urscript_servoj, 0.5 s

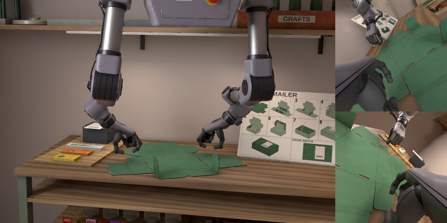R joints -16 1 98 45 -71 -88, 301 -155 30, 10 9 -99, 23 97 11, 17, tips 15 24 109, 23 68 109, 5 44 74, -11 40 66, -27 38 59. L joints -20 7 100 51 -76 -88, 255 181 29, 1 -11 -99, -17 98 -11, 17, tips 15 -24 109, 23 -69 110, 5 -43 74, -11 -40 66, -27 -38 60. Torso joints 623. Base. Camera -1402 272 495, 97 -14 -18, -14 -99 2
servoj([-0.2814, 0.0249, 1.7181, 0.7800, -1.2444, -1.5336]) # right
rq_move(210) # right
set_thumb([0.015, 0.024, 0.109]) # right
set_index([0.023, 0.068, 0.109]) # right
set_middle([0.005, 0.044, 0.074]) # right
set_ring([-0.011, 0.040, 0.066]) # right
set_little([-0.027, 0.038, 0.059]) # right
servoj([-0.3409, 0.1239, 1.7526, 0.8868, -1.3221, -1.5343]) # left
rq_move(209) # left
set_thumb([0.015, -0.024, 0.109]) # left
set_index([0.023, -0.069, 0.110]) # left
set_middle([0.005, -0.043, 0.074]) # left
set_ring([-0.011, -0.040, 0.066]) # left
set_little([-0.027, -0.038, 0.060]) # left
set_torso([0.623])
set_base([0.000, 0.000, 0.0000])

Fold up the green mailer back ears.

servoj([-0.2648, 0.0252, 1.6473, 0.7934, -1.1996, -1.5756]) # right
set_ring([-0.011, 0.041, 0.066]) # right
set_little([-0.027, 0.038, 0.060]) # right
servoj([-0.3233, 0.1102, 1.6852, 0.8832, -1.2905, -1.5783]) # left
set_middle([0.005, -0.043, 0.075]) # left
set_little([-0.027, -0.038, 0.059]) # left
set_base([0.000, 0.000, 0.0001])
